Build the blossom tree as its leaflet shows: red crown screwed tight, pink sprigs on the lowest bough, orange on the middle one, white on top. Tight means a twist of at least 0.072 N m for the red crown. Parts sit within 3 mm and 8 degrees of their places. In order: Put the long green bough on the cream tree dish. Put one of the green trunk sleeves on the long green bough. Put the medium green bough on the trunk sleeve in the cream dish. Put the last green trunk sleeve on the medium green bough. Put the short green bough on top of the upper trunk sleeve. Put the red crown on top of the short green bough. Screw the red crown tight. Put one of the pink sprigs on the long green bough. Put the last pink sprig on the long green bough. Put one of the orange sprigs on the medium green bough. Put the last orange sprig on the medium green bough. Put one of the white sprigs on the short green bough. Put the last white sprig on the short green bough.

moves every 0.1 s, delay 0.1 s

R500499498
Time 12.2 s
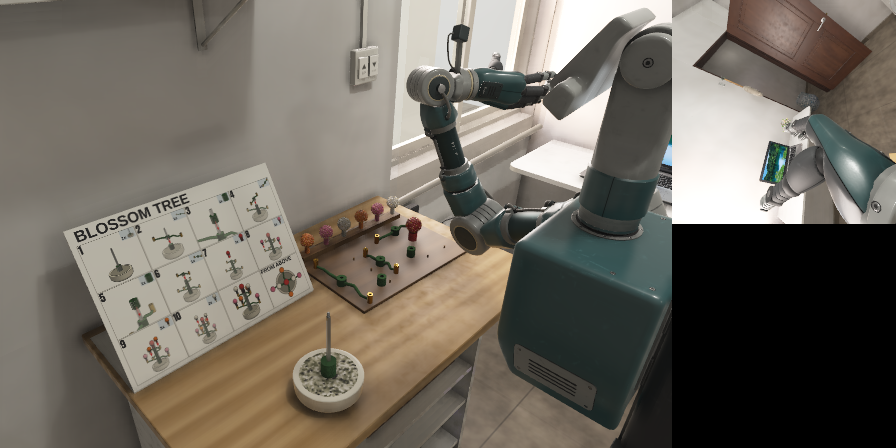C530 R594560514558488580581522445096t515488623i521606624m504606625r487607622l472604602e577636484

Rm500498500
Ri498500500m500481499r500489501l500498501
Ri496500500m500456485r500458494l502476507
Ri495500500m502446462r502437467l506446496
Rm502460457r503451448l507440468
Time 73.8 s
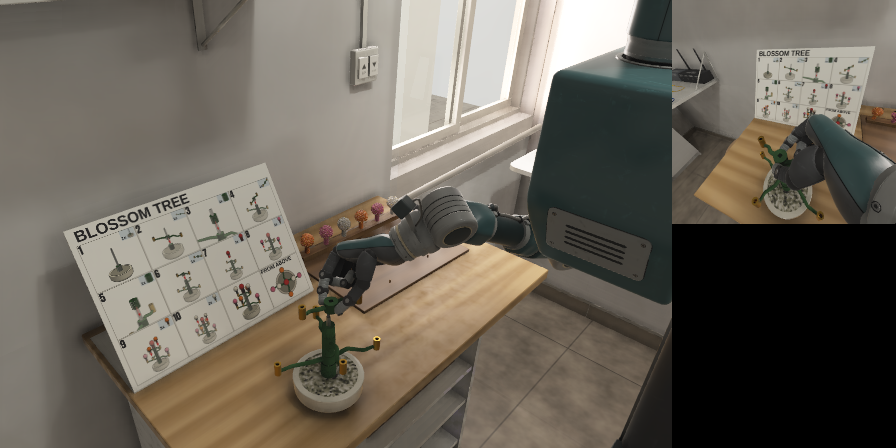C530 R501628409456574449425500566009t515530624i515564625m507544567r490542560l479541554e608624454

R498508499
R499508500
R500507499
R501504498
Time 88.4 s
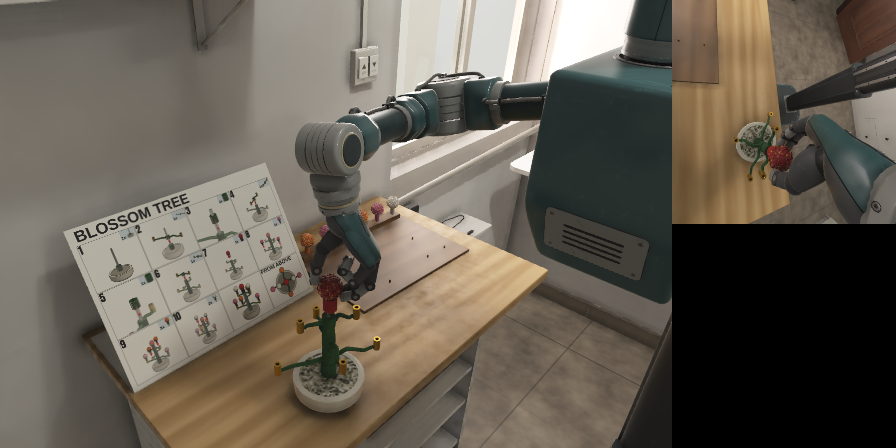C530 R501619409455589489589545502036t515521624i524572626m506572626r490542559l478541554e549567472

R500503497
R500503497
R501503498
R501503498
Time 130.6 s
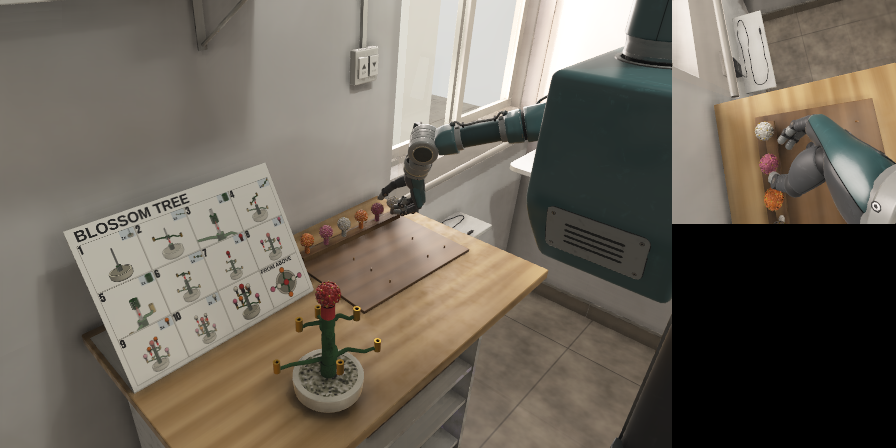C530 R536656546431567527572567518044t515517624i524576625m506576625r490540566l479539560e620578497

R486508503
R485510503500500499500
R488509503500500499500
R492507502
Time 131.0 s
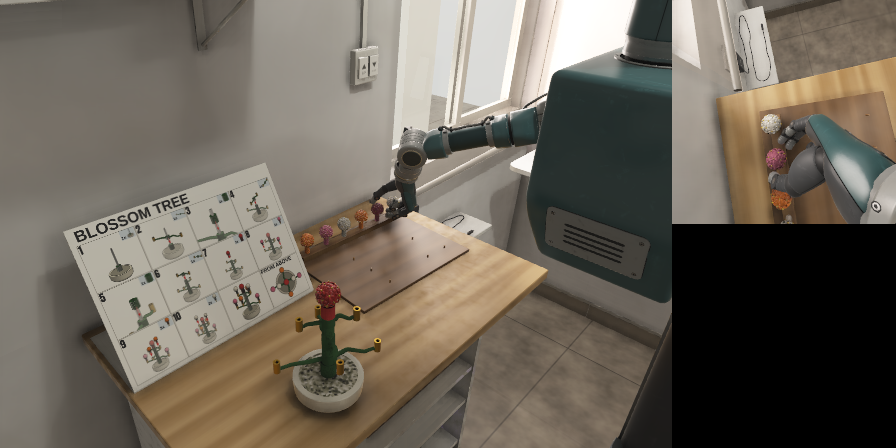C530 R531660547432568526573566518044t515517624i524576625m506576625r490540566l479539560e614581496

R496503500
hold
hold
hold
R500500499
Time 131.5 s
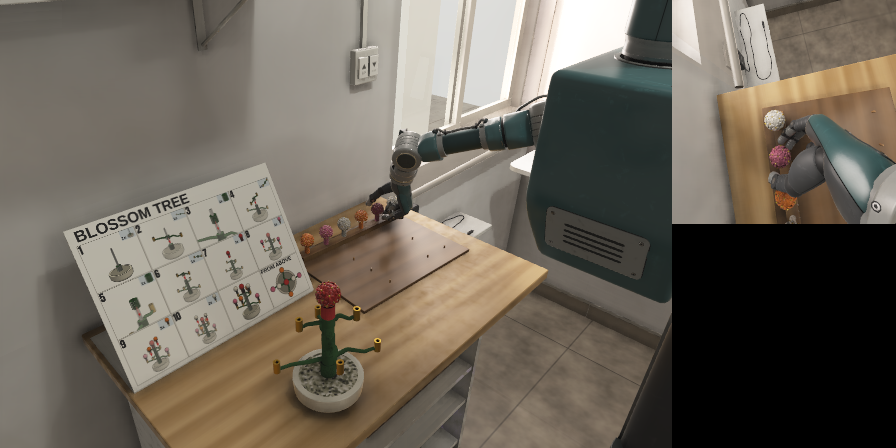C530 R529662548432568526573566518044t515517624i524576625m506576625r490540566l479539560e610582495

Rt500506500i499495500m500495500
R500500499t500511500i499489500m500489500
Rt500512500i500489500m500489500
Rt500502500i500498500m500499500
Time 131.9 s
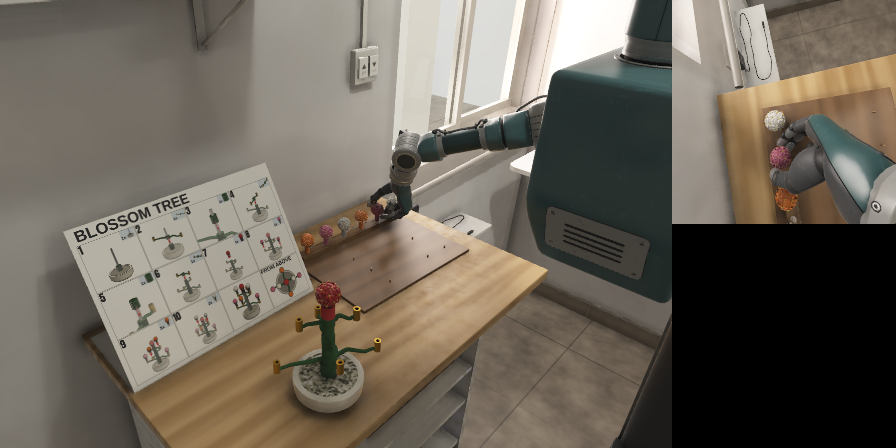C530 R529662548432568526573566518031t515524625i524570625m506569625r490540566l479539560e610582495

Ri500502499m500503499r500500499l500500499
Rr500500498l500500498
Rt501505499i500497500m500497500r500500497
Rl500501498
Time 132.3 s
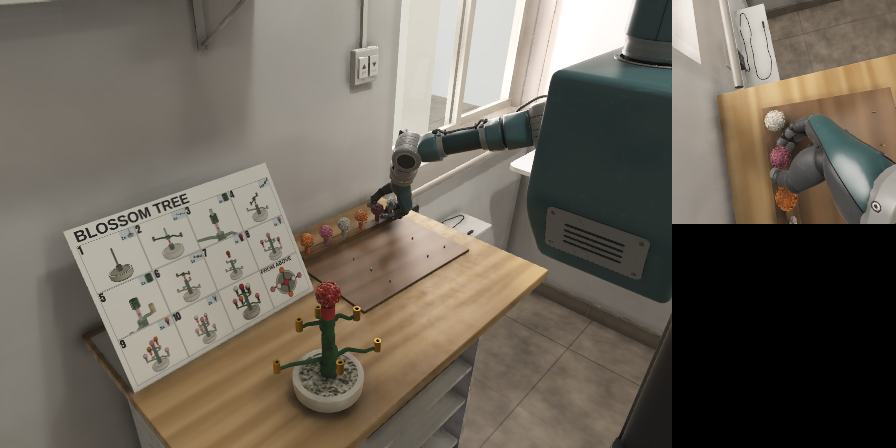C530 R529662548432568526573566518032t515524625i524571625m506571625r490540565l479539558e610582495

Rt500504499
hold
Rm500499499
hold
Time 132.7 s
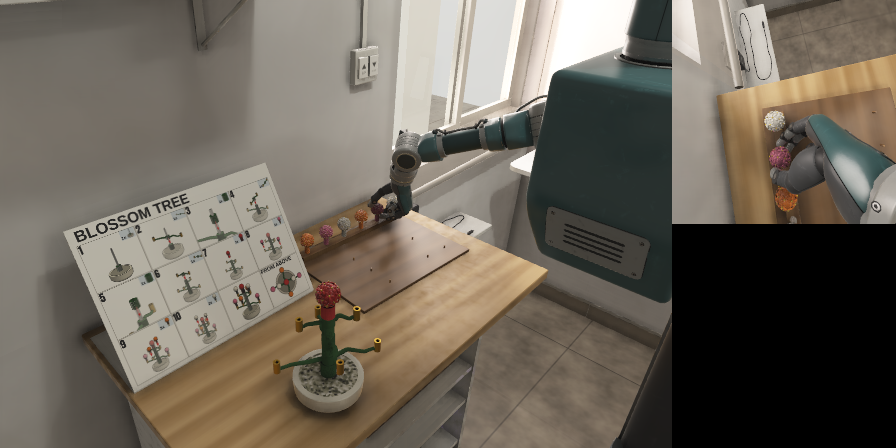C530 R529662548432569526573566518030t515524624i524570626m506569626r490540563l479540557e610582495

hold
R499498498
hold
hold
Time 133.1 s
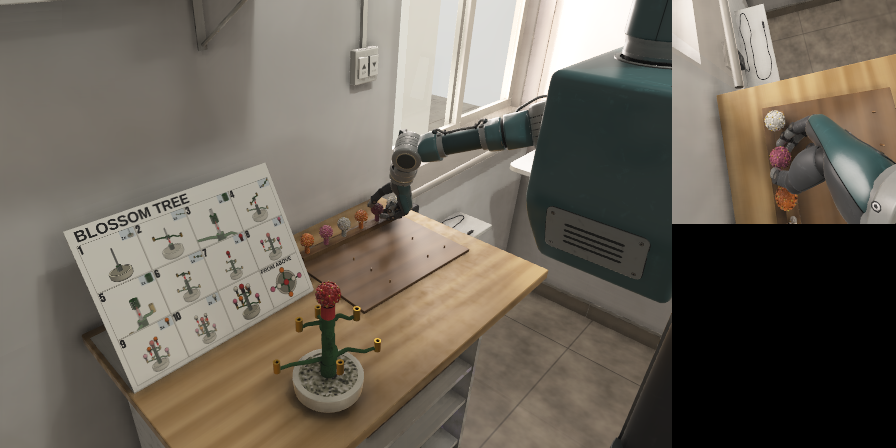C530 R529662548432569526573566518030t515524624i524570626m506569625r490540563l479540557e610582495

hold
R500491499
R500484498500499500500
R499478495500498500500
R497477489500495500500
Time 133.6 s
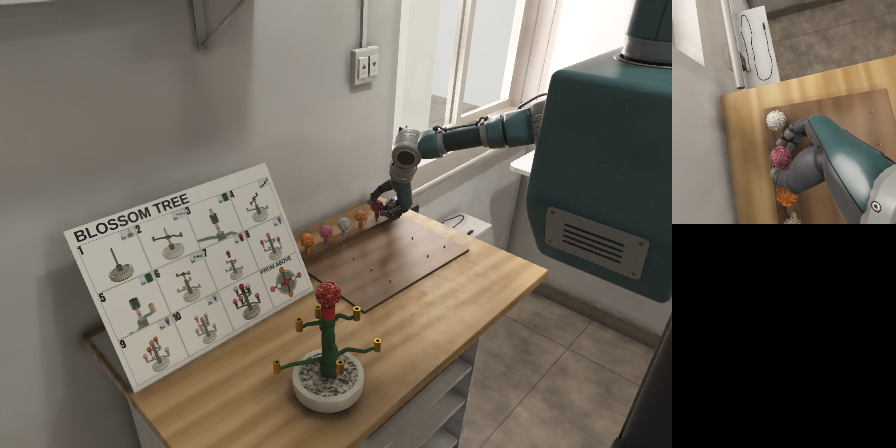C530 R529659548432569526573566518030t515524624i524570626m506569625r490540563l479540557e611581496

R494475479500490501500
R491476468501485501500e515489504
R490477462501482501500e513488504
R489477461501481500500
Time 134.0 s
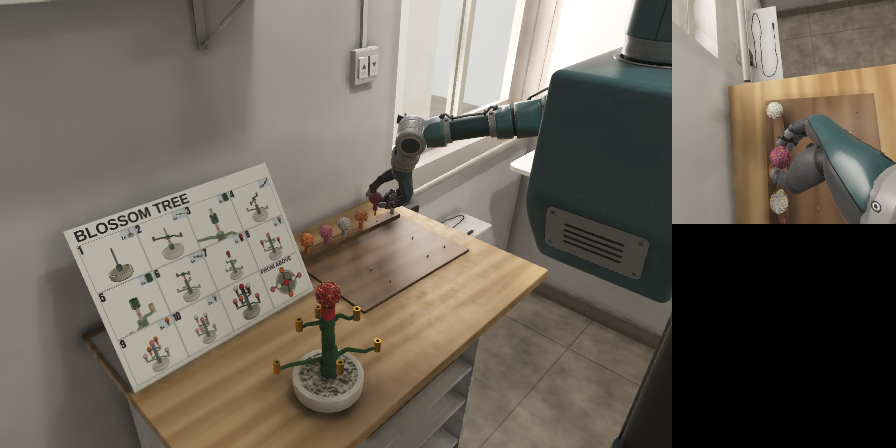C530 R527649540429568517570566528030t515524624i524570626m506569625r490540563l479540557e616577497

R488480462500480500500
R488483464500479501500
R487485463500478501500
R486486460501479501500
